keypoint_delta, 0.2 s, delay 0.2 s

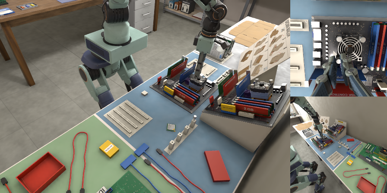R 281 534 760, 0 100 0, -44 0 -90, 10. Base. Camera 630, 3 69 73, 100 -5 0

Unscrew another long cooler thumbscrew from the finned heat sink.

R500500499527501492473501508 B500500500
